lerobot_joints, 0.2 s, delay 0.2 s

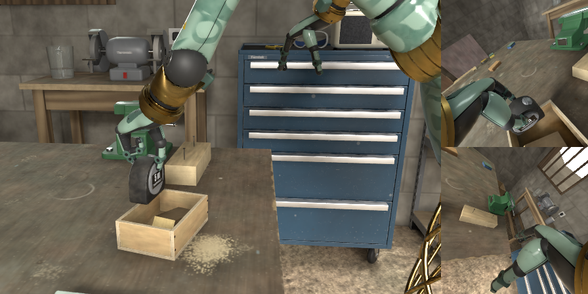R joints 140 4 60 98 99 60 -91, 412 20 250, 0 0 -100, 100 0 0, 81, tips 13 -10 103, 18 89 104, 3 90 105. L joints 144 31 -30 105 -62 16 61, 415 396 125, 15 -22 -96, -83 -55 -1, 17, tips 12 -17 104, 12 -55 105, 5 -38 53. Torso joints 629. Camera -152 709 352, 73 -61 -30, -64 -77 0
{"right_j1.pos": 139.5, "right_j2.pos": 3.5, "right_j3.pos": 60.1, "right_j4.pos": 98.4, "right_j5.pos": 99.4, "right_j6.pos": 59.8, "right_j7.pos": -90.9, "right_grip.pos": 100, "right_thumb_x.pos": 12.6, "right_thumb_y.pos": -10.3, "right_thumb_z.pos": 103.3, "right_index_x.pos": 17.8, "right_index_y.pos": 89.0, "right_index_z.pos": 104.3, "right_middle_x.pos": 3.4, "right_middle_y.pos": 89.6, "right_middle_z.pos": 105.3, "left_j1.pos": 143.6, "left_j2.pos": 31.3, "left_j3.pos": -29.8, "left_j4.pos": 105.1, "left_j5.pos": -61.6, "left_j6.pos": 16.1, "left_j7.pos": 60.8, "left_grip.pos": 21, "left_thumb_x.pos": 12.1, "left_thumb_y.pos": -16.6, "left_thumb_z.pos": 104.3, "left_index_x.pos": 12.5, "left_index_y.pos": -55.5, "left_index_z.pos": 104.7, "left_middle_x.pos": 5.4, "left_middle_y.pos": -37.6, "left_middle_z.pos": 53.3, "t1.pos": 629.3}

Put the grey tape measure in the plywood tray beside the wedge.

{"right_j1.pos": 139.5, "right_j2.pos": 3.6, "right_j3.pos": 60.0, "right_j4.pos": 98.5, "right_j5.pos": 99.3, "right_j6.pos": 59.7, "right_j7.pos": -90.9, "right_grip.pos": 100, "right_thumb_x.pos": 12.6, "right_thumb_y.pos": -10.3, "right_thumb_z.pos": 103.3, "right_index_x.pos": 17.8, "right_index_y.pos": 89.0, "right_index_z.pos": 104.3, "right_middle_x.pos": 3.4, "right_middle_y.pos": 89.6, "right_middle_z.pos": 105.3, "left_j1.pos": 144.8, "left_j2.pos": 33.1, "left_j3.pos": -30.3, "left_j4.pos": 106.0, "left_j5.pos": -65.2, "left_j6.pos": 16.9, "left_j7.pos": 59.7, "left_grip.pos": 2, "left_thumb_x.pos": 13.8, "left_thumb_y.pos": -35.5, "left_thumb_z.pos": 99.3, "left_index_x.pos": 15.1, "left_index_y.pos": -37.7, "left_index_z.pos": 98.7, "left_middle_x.pos": 5.4, "left_middle_y.pos": -37.7, "left_middle_z.pos": 53.3, "t1.pos": 629.5}
